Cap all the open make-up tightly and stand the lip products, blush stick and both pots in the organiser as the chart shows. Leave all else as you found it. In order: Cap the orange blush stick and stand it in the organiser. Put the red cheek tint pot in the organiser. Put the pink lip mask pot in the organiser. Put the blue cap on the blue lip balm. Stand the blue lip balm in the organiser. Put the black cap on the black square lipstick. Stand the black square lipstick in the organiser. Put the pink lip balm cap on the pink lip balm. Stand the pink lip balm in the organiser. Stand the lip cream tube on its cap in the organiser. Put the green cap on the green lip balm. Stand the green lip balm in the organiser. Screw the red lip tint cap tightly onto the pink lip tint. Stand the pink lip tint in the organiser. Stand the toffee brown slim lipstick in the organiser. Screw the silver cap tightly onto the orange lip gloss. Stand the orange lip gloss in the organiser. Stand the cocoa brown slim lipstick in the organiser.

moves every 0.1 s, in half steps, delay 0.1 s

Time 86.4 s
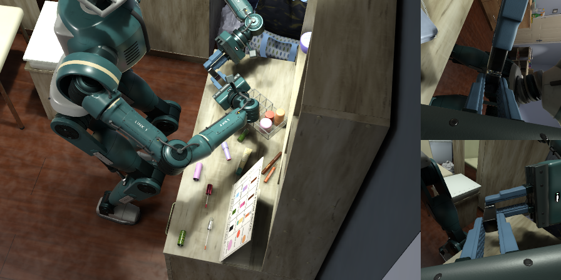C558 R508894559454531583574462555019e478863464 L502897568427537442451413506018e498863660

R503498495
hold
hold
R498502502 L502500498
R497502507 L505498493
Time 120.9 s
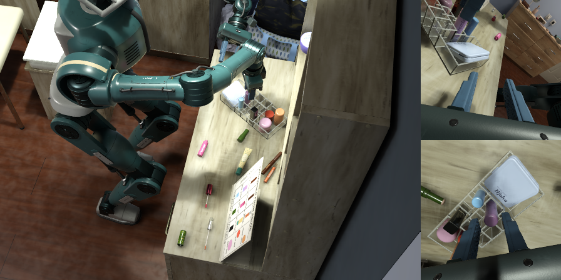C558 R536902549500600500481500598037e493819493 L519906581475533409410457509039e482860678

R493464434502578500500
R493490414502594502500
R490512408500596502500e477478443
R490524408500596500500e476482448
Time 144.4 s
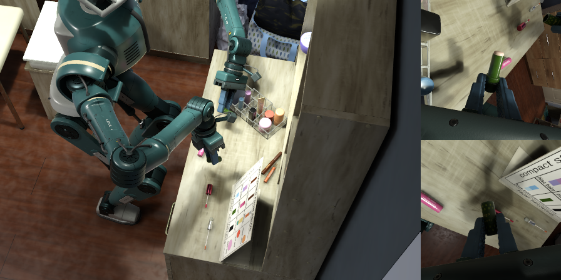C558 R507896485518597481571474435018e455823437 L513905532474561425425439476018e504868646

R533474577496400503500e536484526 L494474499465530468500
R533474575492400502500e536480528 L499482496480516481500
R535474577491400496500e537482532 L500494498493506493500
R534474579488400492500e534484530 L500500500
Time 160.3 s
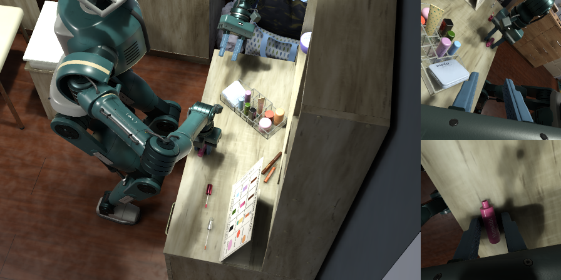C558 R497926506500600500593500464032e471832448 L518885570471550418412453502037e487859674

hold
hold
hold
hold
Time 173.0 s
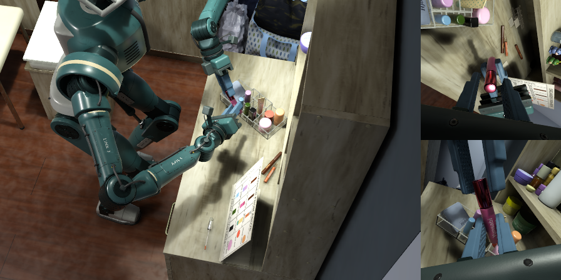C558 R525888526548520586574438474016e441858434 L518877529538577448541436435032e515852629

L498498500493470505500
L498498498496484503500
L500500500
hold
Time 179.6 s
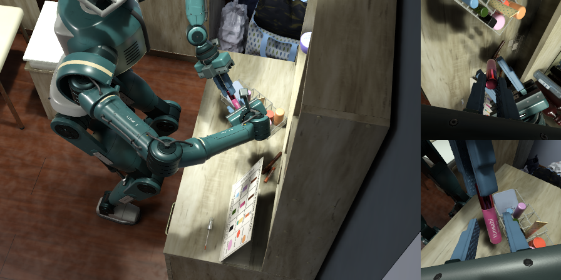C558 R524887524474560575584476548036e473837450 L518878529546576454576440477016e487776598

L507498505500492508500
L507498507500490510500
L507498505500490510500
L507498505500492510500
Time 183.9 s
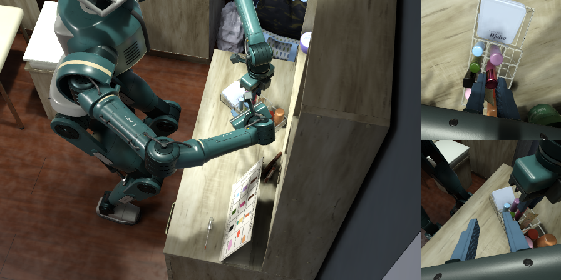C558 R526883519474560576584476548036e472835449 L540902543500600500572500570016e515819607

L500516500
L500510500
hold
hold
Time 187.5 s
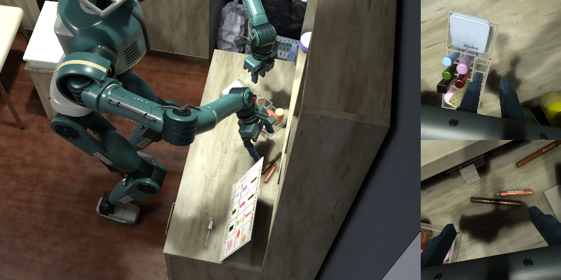C558 R548910500540588473454494411110e484823465 L543896558500600500572500570026e515815621

R533500469500520488500
R526500477499506496500
R516500487500502498500
R507500495
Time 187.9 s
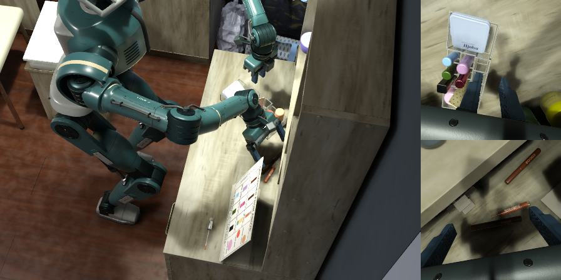C558 R554910493544582463435500424110e485826467 L543896558500600500572500570026e515815621

hold
hold
hold
hold
R498510500
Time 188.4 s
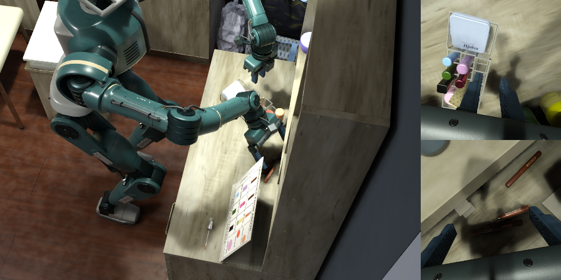C558 R555910493544582463435500424110e486827467 L543896558500600500572500570026e515815621

R498520500
R498524502
R498522502
R496524501e502524500
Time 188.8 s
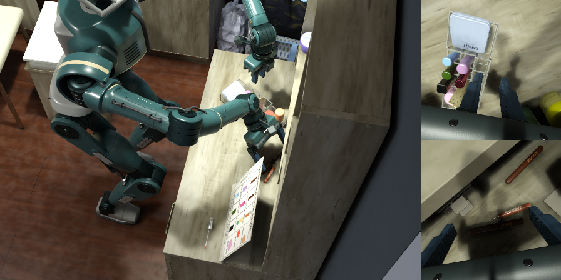C558 R555915493544582463435500424110e486829468 L543896558500600500572500570026e515815621

R496524501e499530494
R498524500e500522498
R498522500
R498514500 L500502500
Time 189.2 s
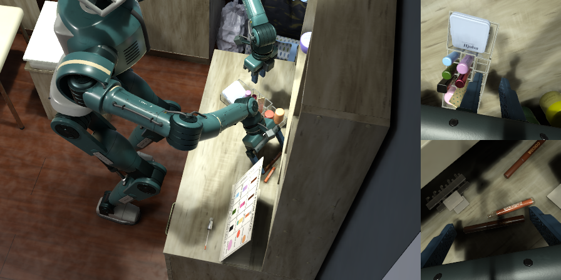C558 R554920493544582463435500424110e486834467 L543896558500600500572500570026e515815621

R500506500
R500508500
R500516500
R500518500
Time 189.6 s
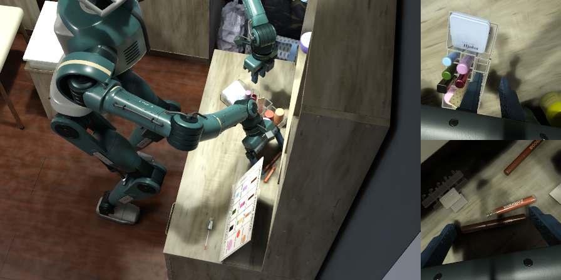C558 R554922493544582463435500424110e486836468 L543896558500600500572500570026e515815621

R500516500
R500508500
R500504500498500500480
R500502500
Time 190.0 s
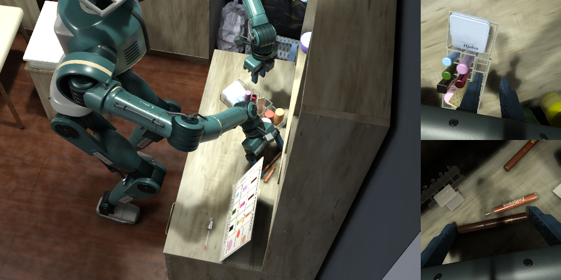C558 R554924493544582463435500424107e487837468 L543896558500600500572500570026e515815621

hold
R500502500
hold
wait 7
R479476518
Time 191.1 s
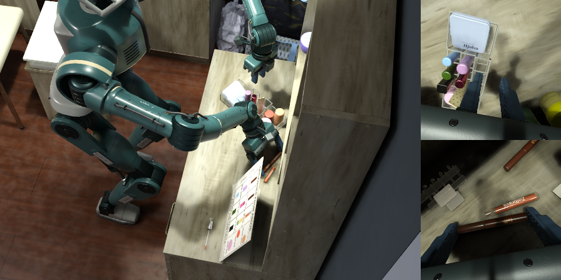C558 R554924493544582462435500424102e487837469 L543896558500600500572500570026e515815621

R456452535502500502500 L502498500
R449440540504500501500
R448444537507498507500 L495494493498496498500
R445452529522492518500e472460461 L465480464480472494500
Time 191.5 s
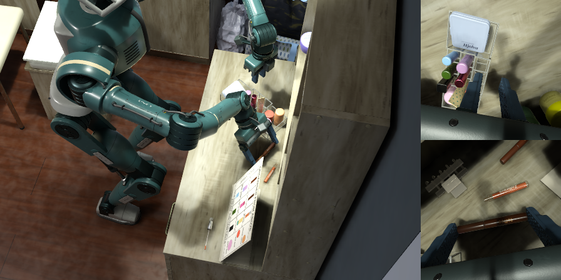C558 R545915500543583465436501423102e485830465 L543896557500600500571500570026e515814621

R443460519536486530500e456466439 L434462431463448489500e484456521
R441466509543482532500 L417460418455440490500e480448514
R442470505543482530500 L419470418454442495500e481450498
R447474500540484527500 L426478425455448501500e483456485
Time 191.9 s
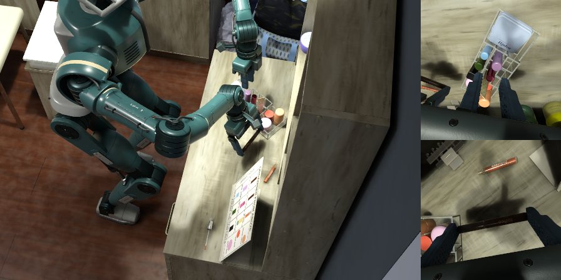C558 R532907504527596491443509418102e474825452 L530889544511597476543517589026e511804623

R453474497535486524500 L432480432458456504500e485466476
R455478497533488522500 L435484437460460506500e497492482
R453478497533488522500 L432486434459460510500e519540492
R448478494535486524500 L427486429456458513500e538594497
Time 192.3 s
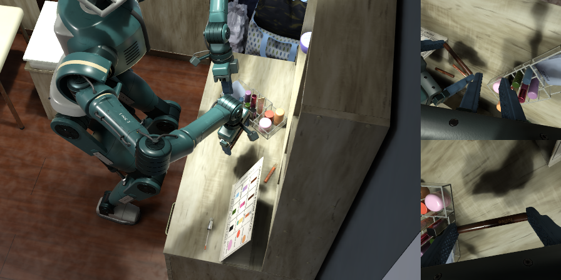C558 R522902503510598518449521416102e463827442 L514885529520586453512545588026e511803620

R443476491539484525500 L432488422452458515500e542634488
R437474488544482528500 L446496419452462515500e530640466
R437476488544482528500 L462506428462470513500
R442488487541484525500 L479506457479484506500
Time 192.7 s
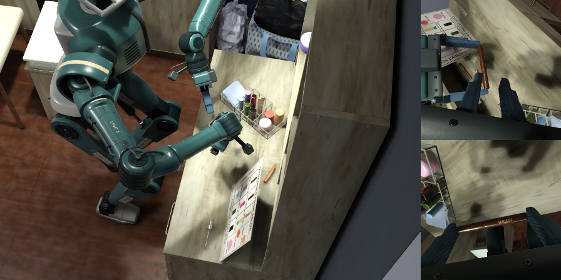C558 R509896501488588547454537419102e453833435 L501884513527570434483571568026e517829613

R453498489536488519500
R466502494525492515500 L500500500498500500500
R481500496514494509500
hold
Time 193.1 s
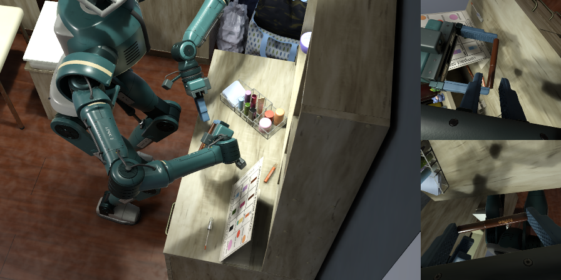C558 R501895499473573563454548425102e449837433 L500884509529566431479575563026e517832612

hold
R500502502500500500500
hold
R500500500
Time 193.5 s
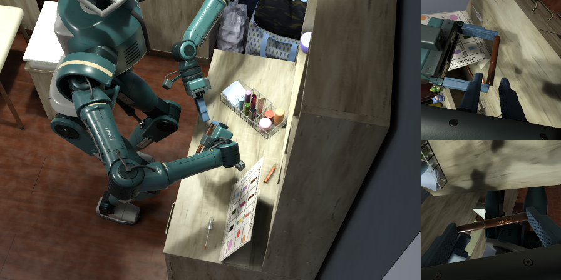C558 R500895499471571565455549426102e449837433 L500884509529566431479575563026e517832612

hold
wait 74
L502504498
L505510493500502502500
L507518484
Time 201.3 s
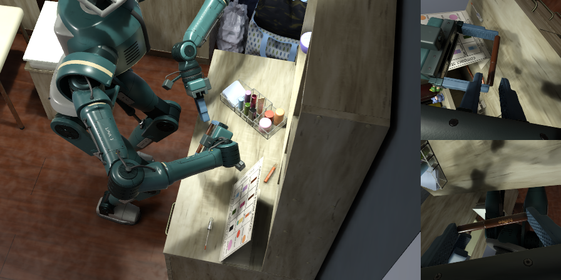C558 R500895499471571565454549426102e449837433 L500885509528567431479575563026e517832612

L508522478
L508522476
L508522480
L506514489
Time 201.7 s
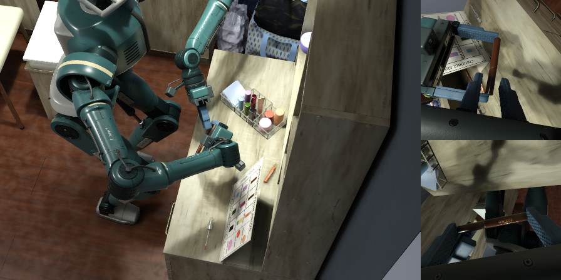C558 R500895499471571565454549426102e449837433 L502890504527567431479574563026e517836608

hold
hold
L500500500500500500474
hold
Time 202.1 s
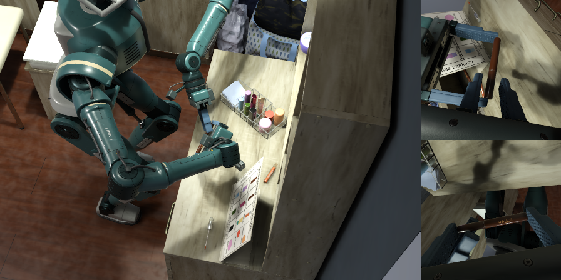C558 R500895499471571565454549426102e449837433 L502890503528567431479574563021e517836608

hold
hold
hold
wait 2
R500500500500500500510
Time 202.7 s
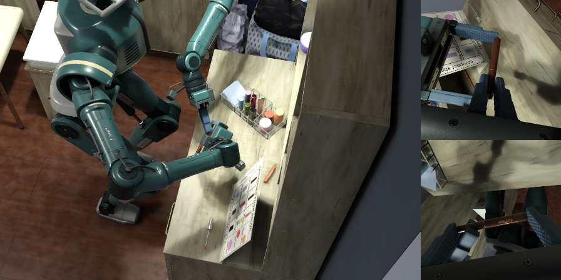C558 R500895499471571565454549426102e449837433 L502890503528567431478574563011e517836608

hold
hold
hold
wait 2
R508470470
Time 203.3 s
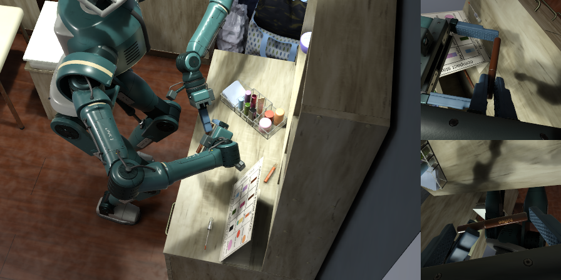C558 R500895499471571565454549426110e449837433 L502890503528567431479574563011e517836608

R514442434 L502496502497496505500
R502442404 L512480512488474533500
R486458397 L525466526480450565500
R487476431 L534464536477438580500e501528567
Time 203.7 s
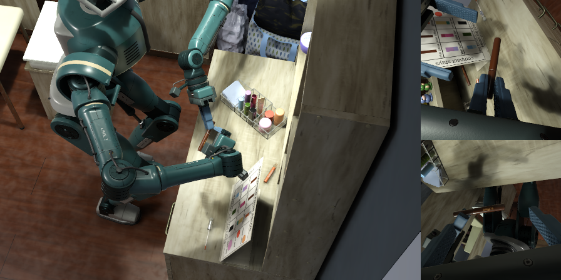C558 R500884481472571565454550426110e443834431 L505886506524568430450570551011e517840614

Re494494499 L538468539477436582500
L541472541479434581500
R500500502 L543476543483434583500
L543480543485434582500
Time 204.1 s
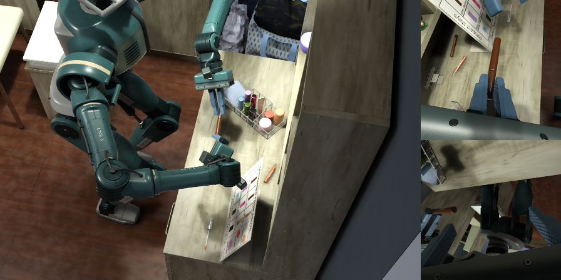C558 R499883478472571565455550426110e442834431 L513880515516569430404526505011e516846628

L543480543487434582500
L543482543489434582500e489510539
L543484545491434581500
L543486545495432580500
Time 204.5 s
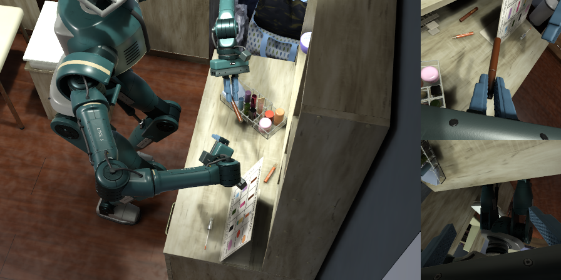C558 R499883478472571565454549426110e442833431 L522876523508570429411473463011e514849635

L543490545498432582500
L545492544500432582500
L546496546501432581500
L546500546503432581500
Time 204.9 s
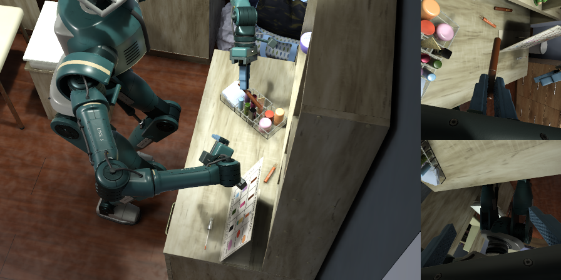C558 R499883478471571565454549426110e442833431 L532874534498571430480431430011e511851643

L544506547505432580500
L541516545509432580500
L541524541512432581500
L535536536514430581500
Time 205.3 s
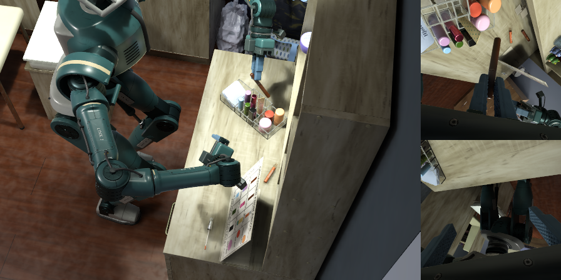C558 R499883478471571565454549426110e442833431 L541876543490572431547442433011e510851645

L526548530515432577500
L514552520514444562500
L506548509511458549500
L503536504508472533500
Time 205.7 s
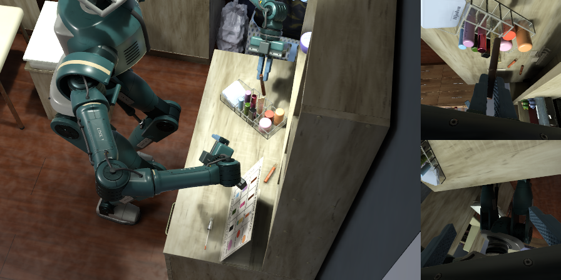C558 R499883478471571565454549426110e442833431 L546887548483571432593489465011e510854645

L502524502506482519500
L500510502503492507500
hold
L500500500500500500500
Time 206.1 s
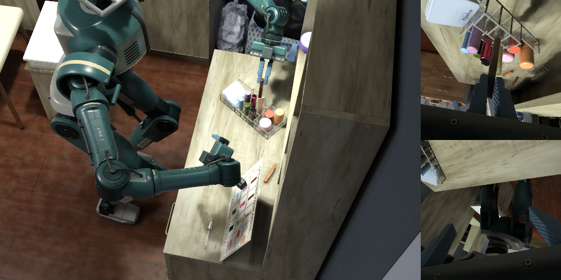C558 R499883478471571565454549426110e442833431 L546890549481572433596499473011e510855645

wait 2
L502502500500500502500
L502506500502500502500
L502512500
L500514498
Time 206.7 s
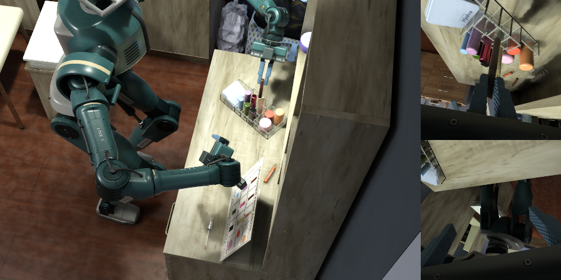C558 R499883478471571565454549426110e442833431 L546891548481572433596500473011e510855644

L500514500
L500512500
L500508500
hold
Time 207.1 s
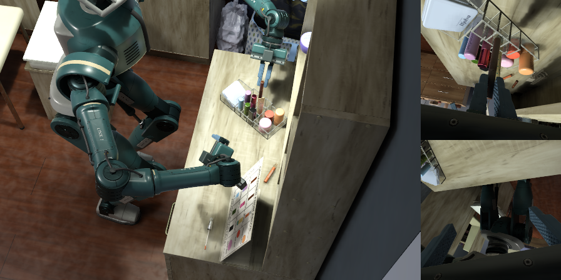C558 R499883478471571565454549426110e442833431 L546894548481572433596500473011e510856644

hold
hold
L500518500
L500534500
L500542500
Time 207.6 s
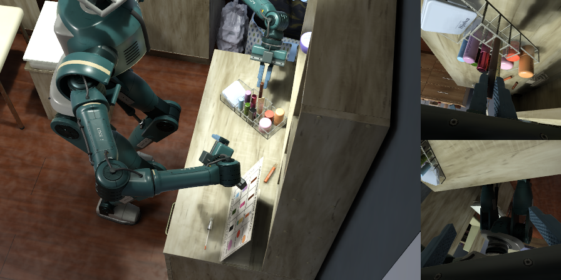C558 R499883478471571565454549426110e442833431 L546898548481572433596500473011e509858643

L500538500
L498530500
L500520500
hold
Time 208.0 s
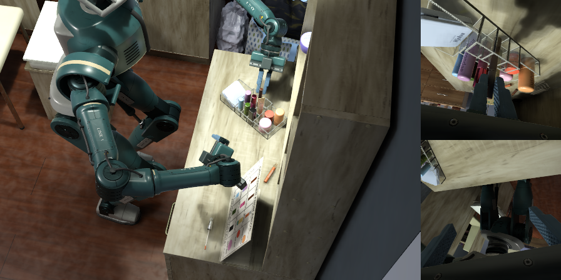C558 R499883478471571565455549426110e442833431 L546904548481572433596500473011e509861643

hold
hold
L500504502500502500513
hold
hold
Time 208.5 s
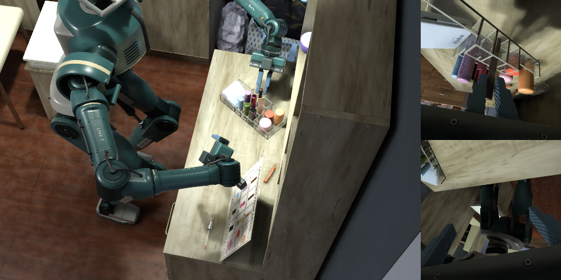C558 R499883478471571565454549426110e442833431 L546905548480572433596500472022e509861642

hold
hold
L500500500
hold
